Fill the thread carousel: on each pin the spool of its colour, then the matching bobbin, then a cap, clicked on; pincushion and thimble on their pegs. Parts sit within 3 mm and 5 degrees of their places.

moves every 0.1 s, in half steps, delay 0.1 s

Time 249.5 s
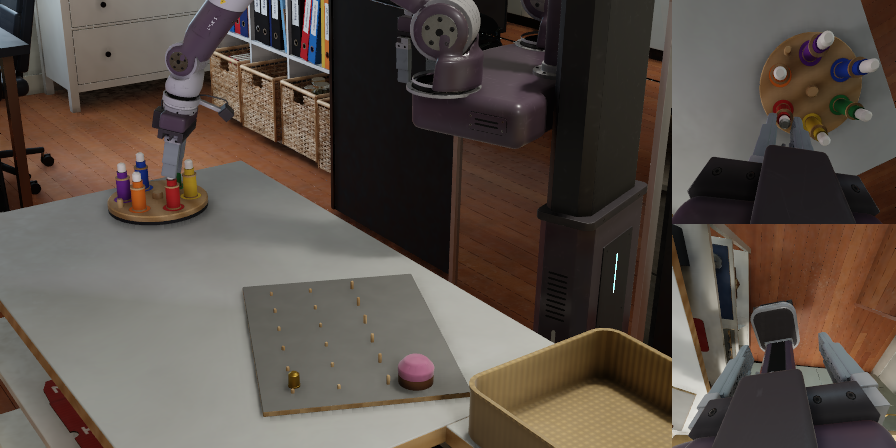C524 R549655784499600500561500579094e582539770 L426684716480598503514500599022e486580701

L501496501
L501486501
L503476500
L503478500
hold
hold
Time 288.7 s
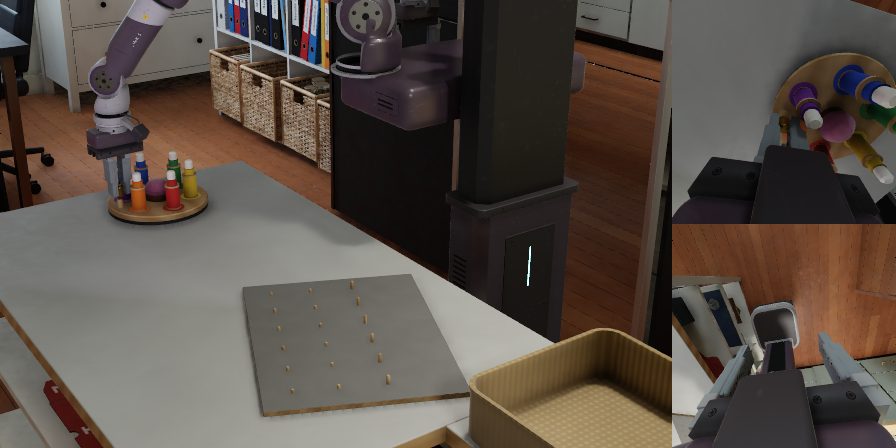C524 R548655814499600500583500556094e575539790 L400694716500600500581500559015e448586716

hold
L501502499
L501506499
L501506499
L501506499
L503506500
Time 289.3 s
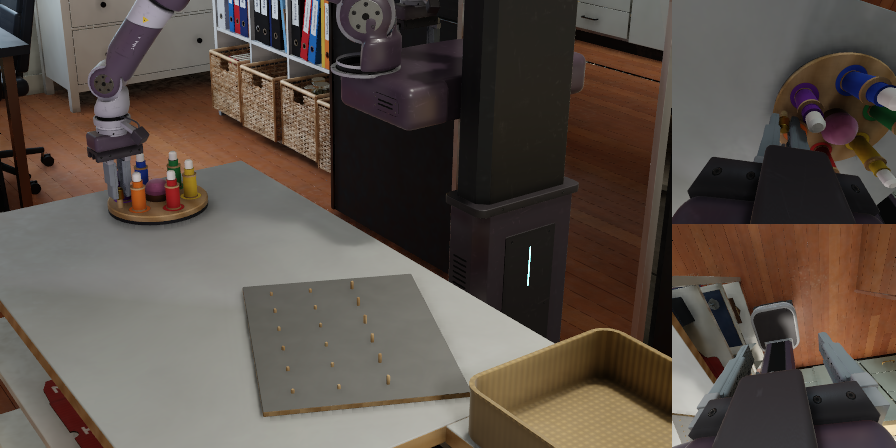C524 R548655814499600500583500556094e575539790 L400696716500600500581500559015e448588716

L503506500
hold
hold
hold
L504506498
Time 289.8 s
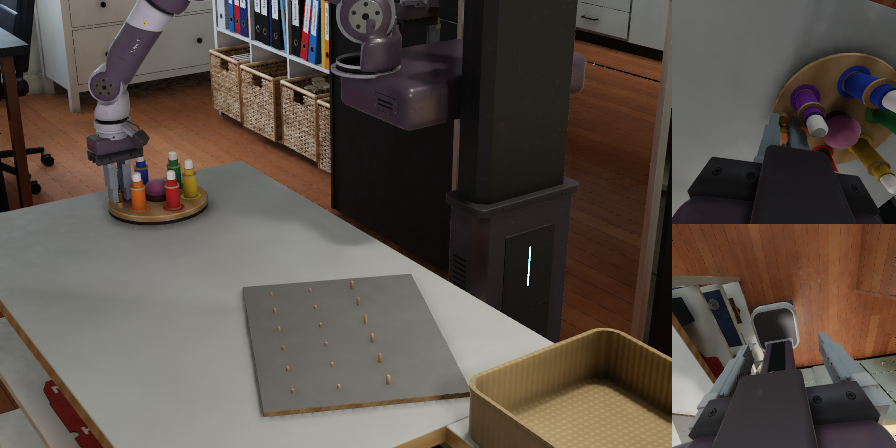C524 R548655814499600500583500556094e575539790 L400697716500600500581500559015e447589716

L504514498
L504512498
L504506498500500500510
L504502498
hold
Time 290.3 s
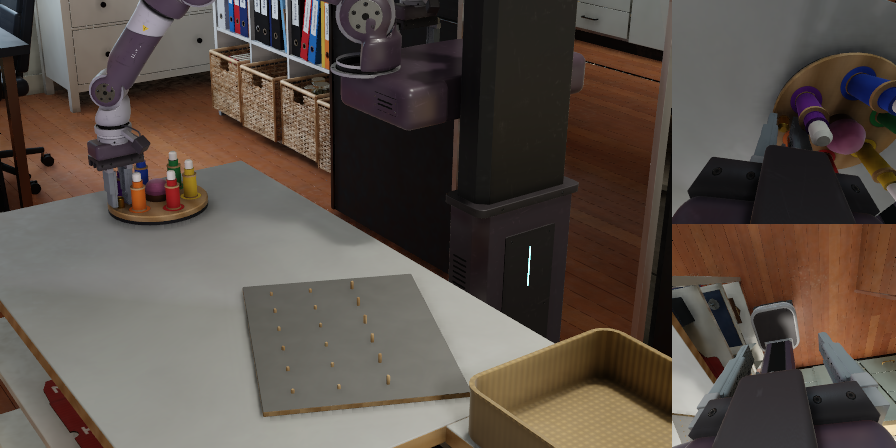C524 R548655814499600500583500556094e575539790 L400700716500600500581500559025e447591716

hold
hold
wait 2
L501476499
L501452499
L503426500
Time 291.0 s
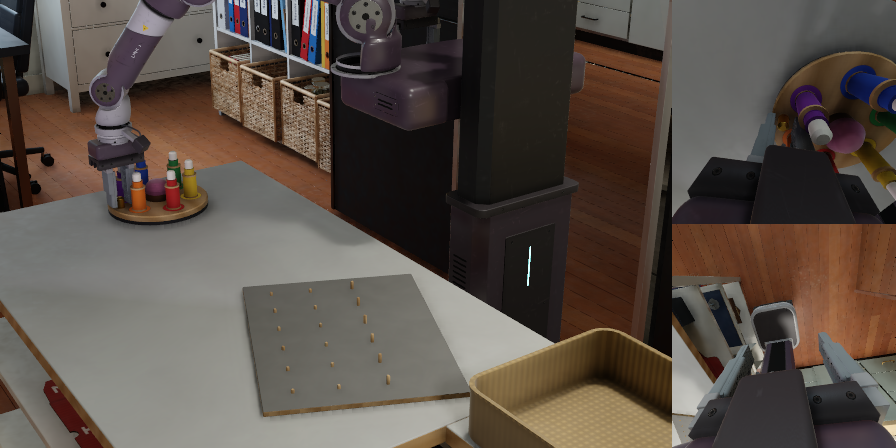C524 R548655814500600500583500556094e575539790 L400697716500600500581501559025e448587716

L504406501
L511396500
L525400499501500499525
L554420498
L582440497
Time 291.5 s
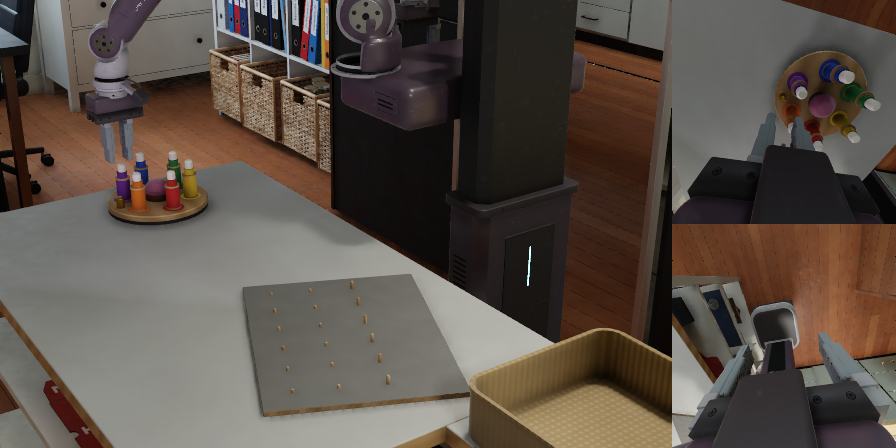C524 R548655814500600500583500556094e575539790 L404672716499600500581501559043e457566716

L590452497
L583460499
L564472499
L541482500
L523492499
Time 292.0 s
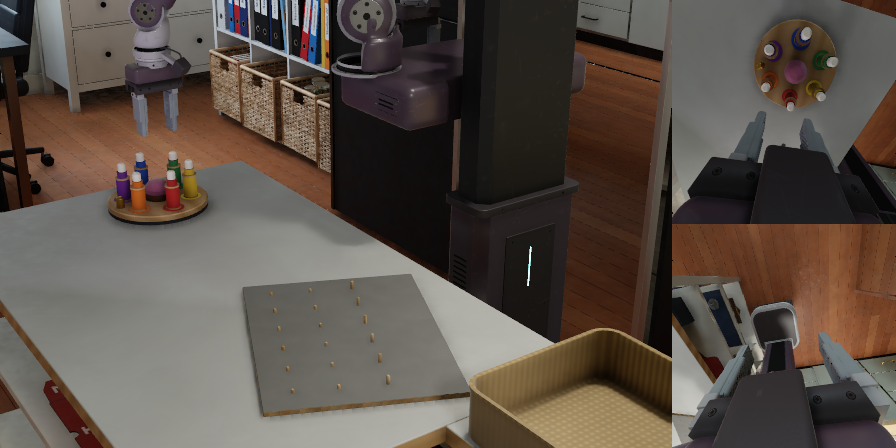C524 R548655814499600500583500556094e575539790 L424662716499600500581501559050e470552715

hold
hold
hold
hold
hold
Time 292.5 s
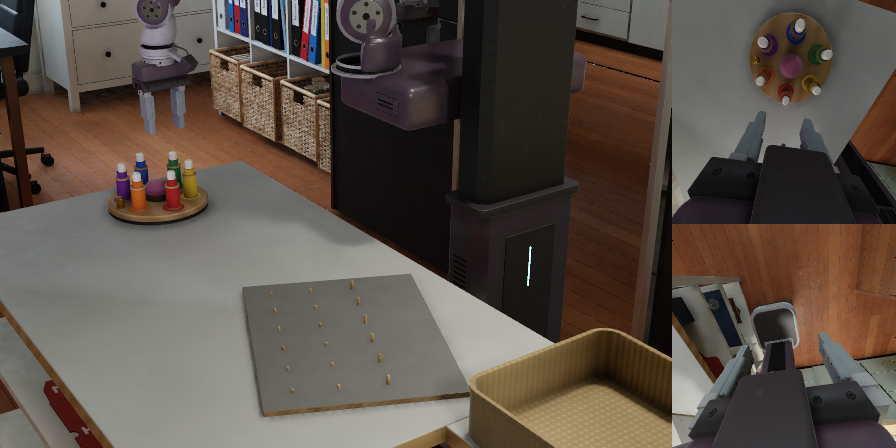C524 R548655814499600500583500556094e575539790 L425661716500600500581500559050e471552715

hold
hold
hold
hold
hold
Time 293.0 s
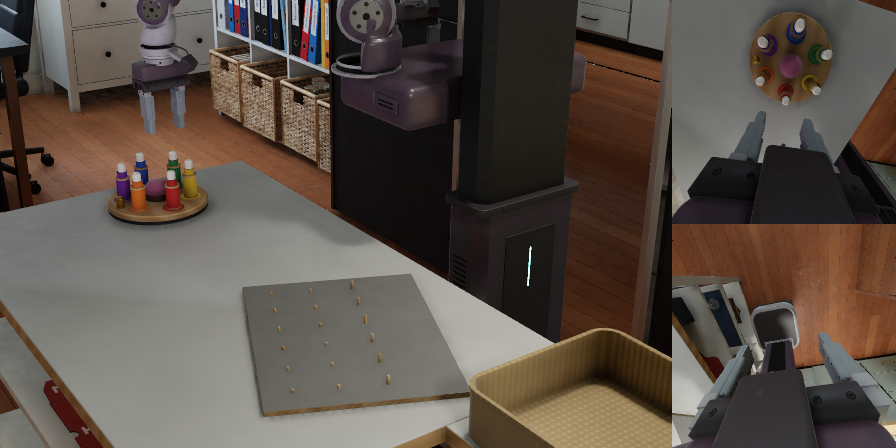C524 R548655814499600500583500556094e575539790 L425661716500600500581500559050e471552715

hold
hold
hold
hold
hold
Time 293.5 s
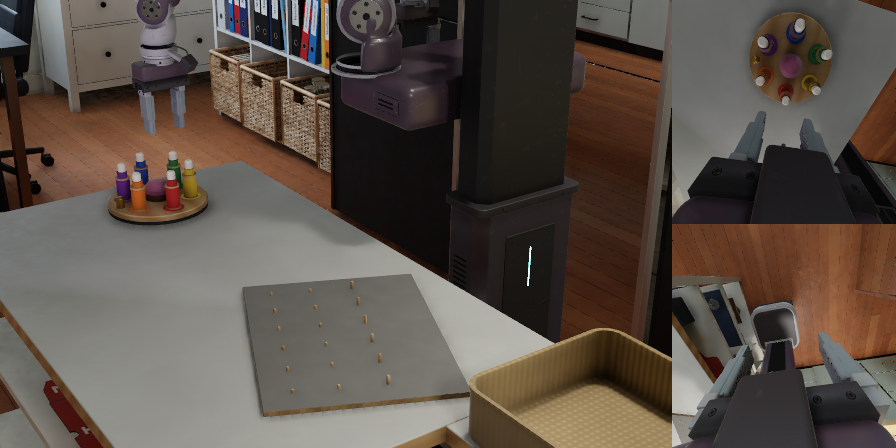C524 R548655814499600500583500556094e575539790 L425661716500600500581500559050e471552715

done
